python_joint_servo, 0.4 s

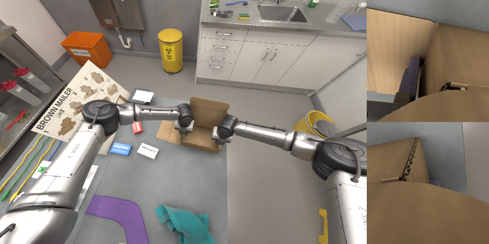R joints 81 27 -114 90 81 -62 69, 518 -124 24, 0 0 -100, -3 -100 0, 9. L joints 74 20 -104 81 81 -71 62, 531 75 21, -7 0 -100, -3 -100 0, 25. Torso joints 411. Base. Camera 224 14 693, 48 10 -87, 21 -98 0
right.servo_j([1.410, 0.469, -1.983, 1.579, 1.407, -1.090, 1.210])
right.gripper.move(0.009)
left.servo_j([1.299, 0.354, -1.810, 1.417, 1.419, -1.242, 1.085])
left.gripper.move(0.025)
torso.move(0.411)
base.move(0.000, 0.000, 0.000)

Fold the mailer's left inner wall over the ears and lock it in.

right.servo_j([1.407, 0.468, -1.981, 1.578, 1.408, -1.087, 1.209])
right.gripper.move(0.004)
left.servo_j([1.390, 0.458, -1.761, 1.601, 1.425, -1.279, 1.147])
